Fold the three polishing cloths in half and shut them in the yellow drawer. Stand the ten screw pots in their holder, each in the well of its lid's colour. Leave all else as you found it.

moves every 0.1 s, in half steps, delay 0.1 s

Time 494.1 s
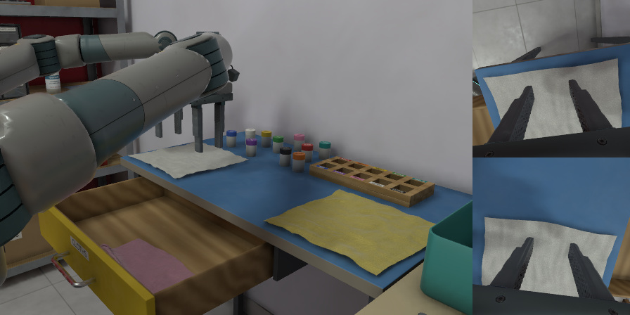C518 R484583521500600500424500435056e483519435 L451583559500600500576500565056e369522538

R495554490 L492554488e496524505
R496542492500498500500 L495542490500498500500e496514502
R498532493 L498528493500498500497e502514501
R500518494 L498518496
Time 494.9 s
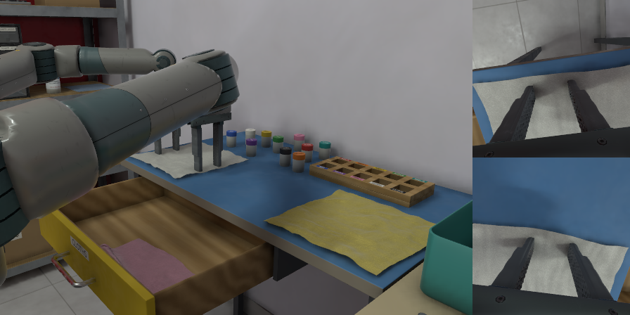C518 R483595519500600500425500434054e487525434 L450595557500600500575500566053e367527539

hold
hold
hold
R500504497500500500490 L500504497500500500490
hold
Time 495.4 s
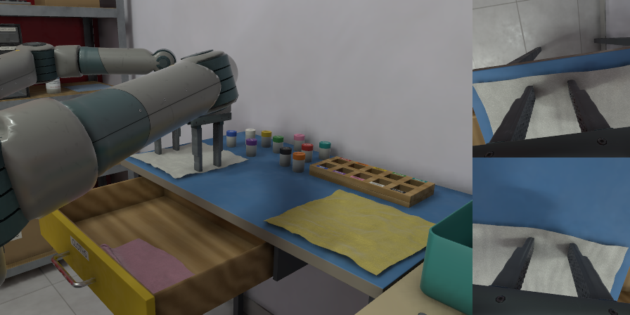C518 R483595520500600500425500434054e487525434 L450595557500600500575500566053e367527539

hold
hold
R500504497500500500490 L498504499500500500490
R500504497500500500490
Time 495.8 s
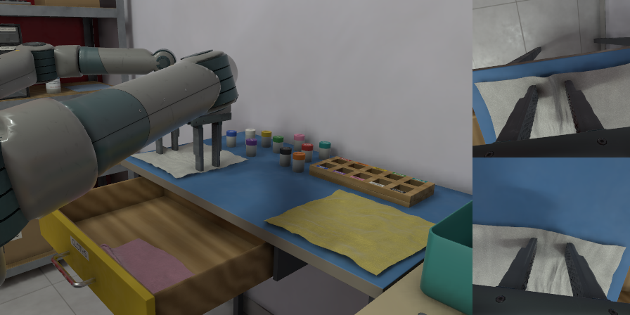C518 R483595520500600500425500434045e487525434 L450595557500600500575500566044e367527539

R500504497500500500497 L498504499500500500497
hold
R500504497500500500490 L498504499500500500490
hold
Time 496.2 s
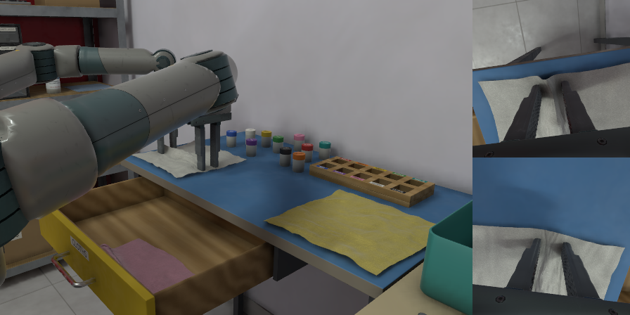C518 R483595520500600500425500434033e487525434 L450595557500600500575500566032e367527539

R500504497500500500497
hold
R500504497500500500490 L498504499500500500490
hold
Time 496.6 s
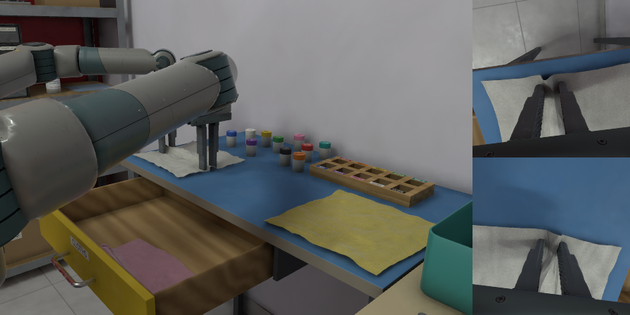C518 R483595520500600500425500434022e486525434 L450595557500600500575500566023e367527539

L500504497500500500497
hold
R500504497500500500494 L498504499499500502494
R500504497500500500494 L498504499499500502494
